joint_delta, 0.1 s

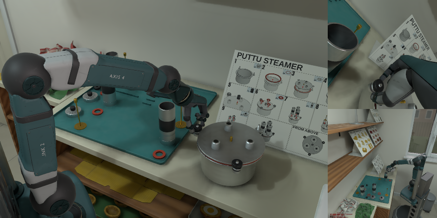R joints -7 -4 118 27 -17, 525 59 130, 6 -17 -98, 94 34 0, 20, tips 15 22 124, 15 71 125, 6 43 74. Torso joints 474. Base. Camera 60 -690 781, 35 75 -56, 90 -43 -2

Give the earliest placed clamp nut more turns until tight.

R500500499500502496t500504500i500496500m500500500
